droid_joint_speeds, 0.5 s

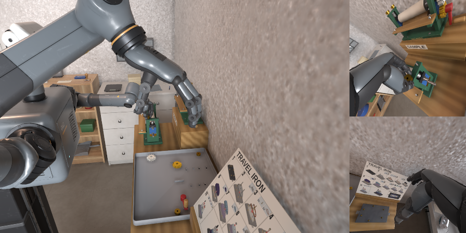R joints 39 121 10 120 110 -97 62, 413 -332 588, 0 0 -100, 91 -42 -1, 96, tips 17 -13 122, 29 106 123, 6 107 125, -18 107 121. L joints -17 66 7 131 31 -90 77, 448 457 197, -1 0 -100, -65 -76 1, 16, tips 17 -30 123, 25 -62 124, 6 -63 124, -13 -40 64. Torso joints 757. Base. Camera 340 -730 775, 20 88 -44, 97 -22 1

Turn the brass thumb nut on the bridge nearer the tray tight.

[-0.03, 0.01, 0.01, -0.01, 0.01, 0.02, -0.01, 0.00, 0.000, 0.000, 0.000, 0.000, 0.000, 0.000, 0.000, 0.000, 0.000, 0.000, 0.000, 0.000, -0.38, 0.08, 0.61, -0.25, 1.42, 0.91, -2.45, 1.00, 0.000, -0.009, -0.006, 0.000, 0.005, -0.002, 0.000, 0.004, -0.003, 0.000, 0.000, -0.008, 0.000, 0.000, 0.000, 0.000]
